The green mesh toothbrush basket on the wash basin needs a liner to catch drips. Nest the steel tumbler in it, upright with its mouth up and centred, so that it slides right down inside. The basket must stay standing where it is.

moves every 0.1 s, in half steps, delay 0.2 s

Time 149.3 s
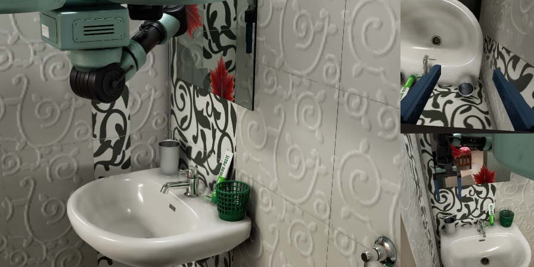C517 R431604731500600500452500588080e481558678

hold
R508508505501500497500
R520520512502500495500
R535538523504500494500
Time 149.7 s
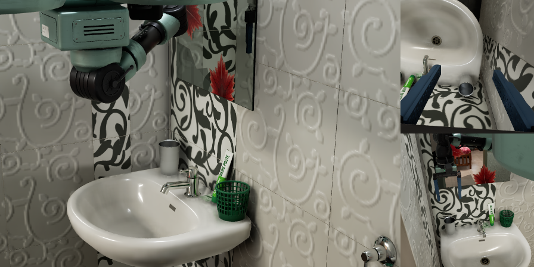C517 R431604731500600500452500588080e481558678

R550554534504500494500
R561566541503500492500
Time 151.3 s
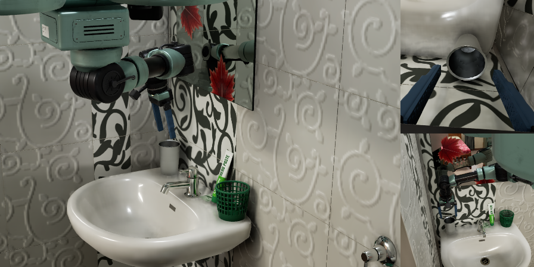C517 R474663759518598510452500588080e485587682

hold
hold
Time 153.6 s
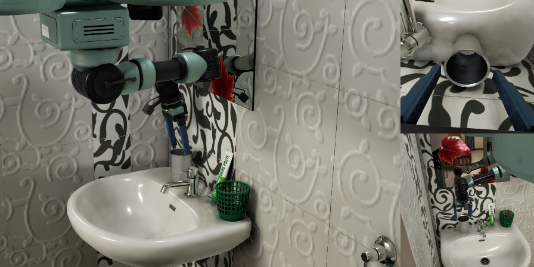C517 R486669739518598510452500588080e502587666

R503512501
hold
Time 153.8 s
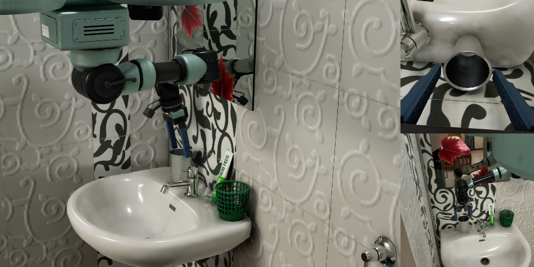C517 R486671739518598510452500588080e502588666

hold
hold
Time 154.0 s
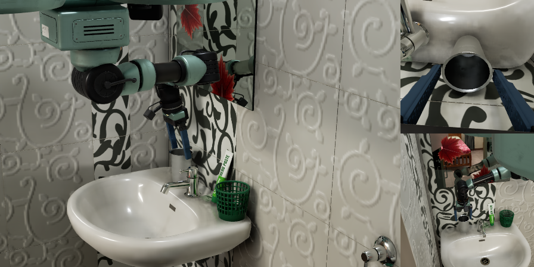C517 R486672740518598510452500588080e502589666

R501500502500500500478
hold
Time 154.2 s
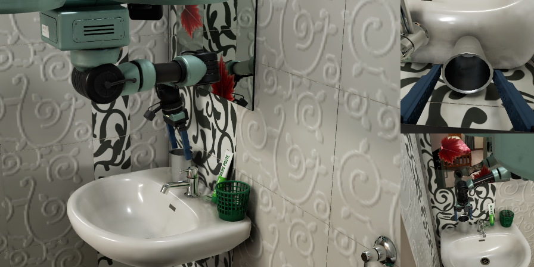C517 R486673739518598510452500588080e502589666

hold
hold
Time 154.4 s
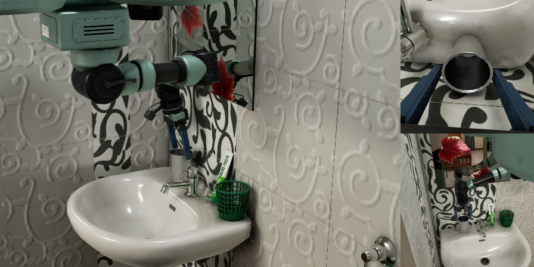C517 R487673740518598510452500588075e502589666

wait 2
R499482498
R499462498
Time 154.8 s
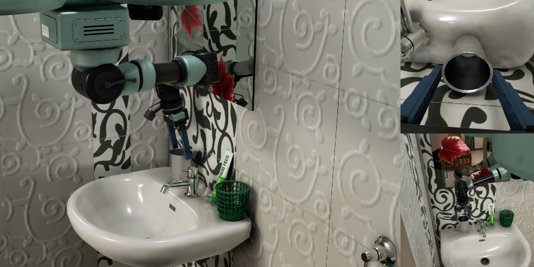C517 R487673740518598510452500588074e502589666

R500434500
R500414500
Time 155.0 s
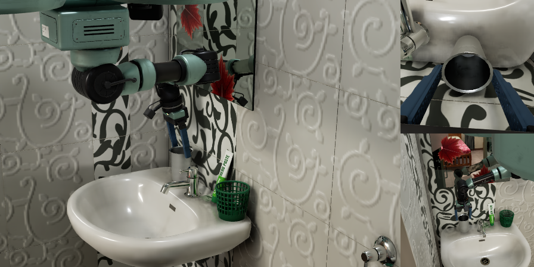C517 R487670740518598510452500588074e502588666

R501402497
R504400488
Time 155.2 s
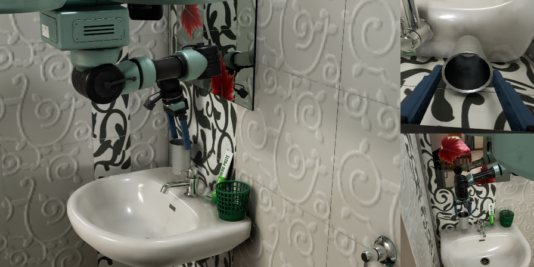C517 R486662740518598510452500588074e503585665

R510404470
R517416450
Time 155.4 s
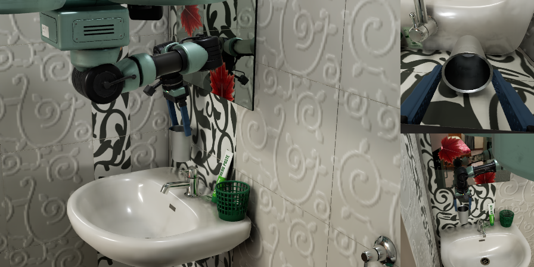C517 R487651739518598510452500588074e503579664

R523442427e532470432
R529466409
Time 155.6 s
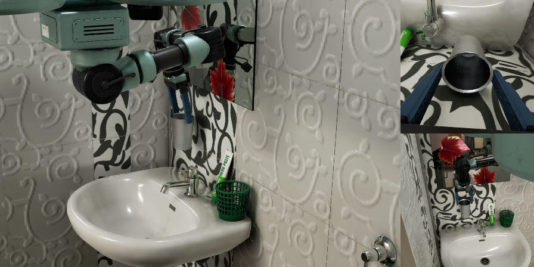C517 R488641735518598510452500588074e504573660

R534486405
R538496404
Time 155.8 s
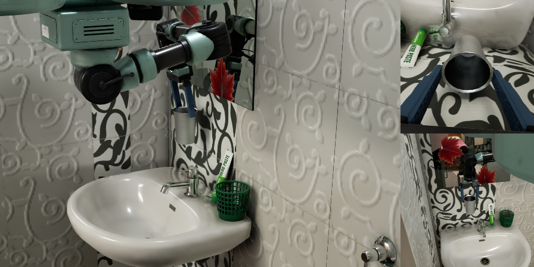C517 R491635726518598511452500588074e508569653

R545502405
R552502407
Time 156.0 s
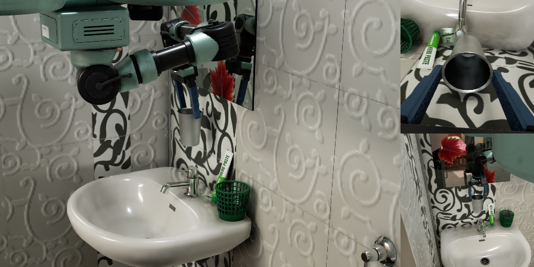C517 R494634716518598511452500588074e512568642

R558500411
R562500416
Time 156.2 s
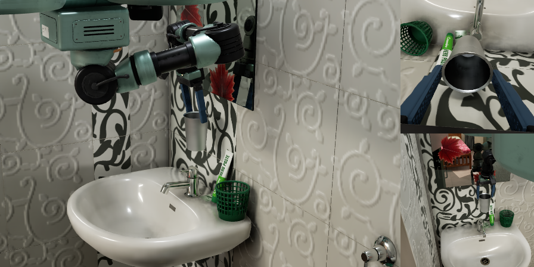C517 R500634705518598511452499588074e514567631

R566504421
R568512426
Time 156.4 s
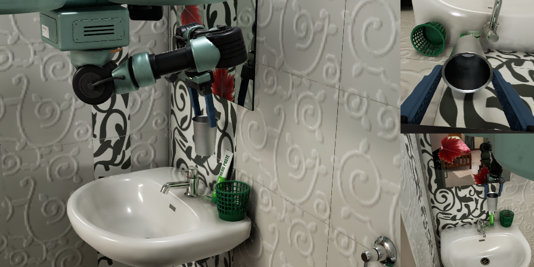C517 R506634696518598511452499588074e515567619

R562528433
R552544446
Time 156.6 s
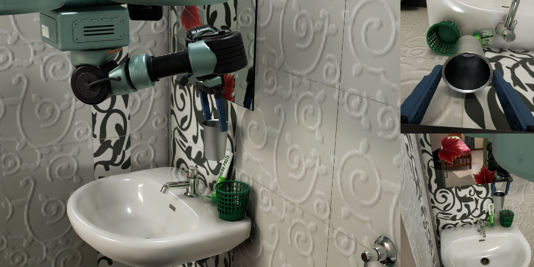C517 R514635687518598511452499588074e515568608

R532546466
R514540486
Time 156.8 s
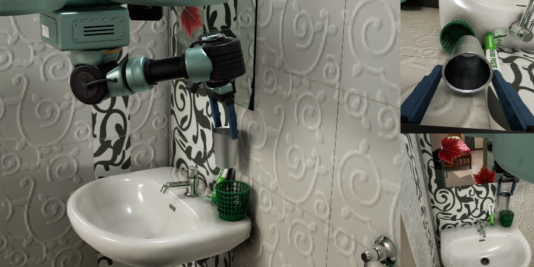C517 R520639680518598510452500588074e513570600

R503524497
hold
